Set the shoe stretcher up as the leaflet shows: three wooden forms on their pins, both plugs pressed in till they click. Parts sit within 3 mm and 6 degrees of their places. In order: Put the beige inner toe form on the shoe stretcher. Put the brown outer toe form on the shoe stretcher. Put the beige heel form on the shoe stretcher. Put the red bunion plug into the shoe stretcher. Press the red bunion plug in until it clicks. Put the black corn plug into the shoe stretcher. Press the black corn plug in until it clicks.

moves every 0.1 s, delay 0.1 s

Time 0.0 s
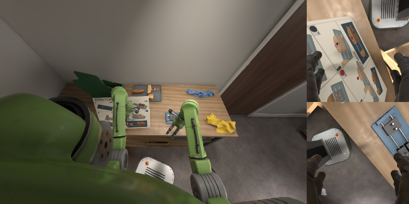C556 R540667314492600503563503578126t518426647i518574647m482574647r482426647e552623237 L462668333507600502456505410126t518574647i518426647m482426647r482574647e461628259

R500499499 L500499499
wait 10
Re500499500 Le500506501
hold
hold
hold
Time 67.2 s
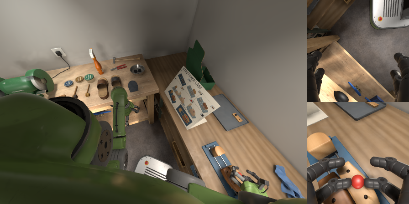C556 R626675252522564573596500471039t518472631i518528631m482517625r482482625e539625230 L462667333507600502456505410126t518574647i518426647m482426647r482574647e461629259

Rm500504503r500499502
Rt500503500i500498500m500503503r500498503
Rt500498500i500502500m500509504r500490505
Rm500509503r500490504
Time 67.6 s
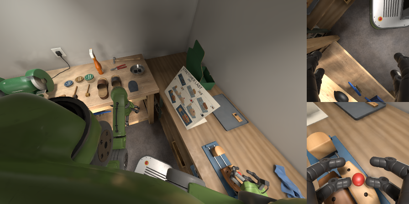C555 R625675252522564573596500471038t518473631i518527631m482522629r482479628e539625230 L462667334507600502456505410126t518574647i518426647m482426647r482574647e461629259

hold
Rr500496501
hold
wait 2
R500495500
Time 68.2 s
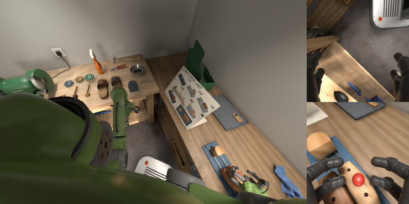C555 R625675252522564573596500471043t518470631i518529631m482529630r482471631e539625230 L462667334507600502456505410126t518574647i518426647m482426647r482574647e461629259

R500491500
R503491498
R507494497
R511497496
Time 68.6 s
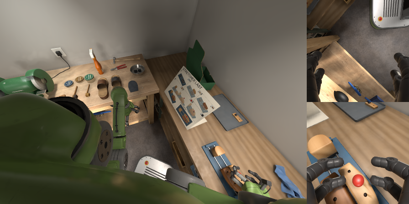C555 R626673252522564573596500471043t518470631i518529631m482529630r482471631e540624230 L462667334507600502456505410126t518574647i518426647m482426647r482574647e461629259

R514499495
R512501495
R508503496
R503504498
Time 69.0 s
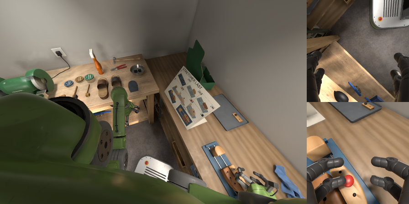C555 R631672250522564573596500471043t518470631i518529631m482529630r482471631e545625228 L462667334507600502456505410126t518574647i518426647m482426647r482574647e461629259

R500505499
R499506500
R499508500
R499510499
